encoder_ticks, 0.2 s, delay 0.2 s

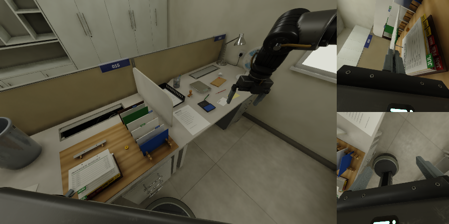R joints 125 28 -126 90 -72 31 147, 569 -285 428, 0 0 -100, 0 -100 0, 110. L joints -50 57 -47 90 80 36 -22, 161 471 136, 96 -26 -8, -11 -11 -99, 4. Torso joints 830. Base. Camera 130 10 776, 69 8 -72, 12 -99 0
3473,2366,612,3075,1229,2396,3724,110,1480,2698,1515,3068,2955,2457,1803,4,830,0,0,2048

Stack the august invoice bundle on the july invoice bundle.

3473,2367,612,3077,1229,2395,3725,110,1477,2657,1564,3026,2930,2489,1805,0,830,0,0,2048
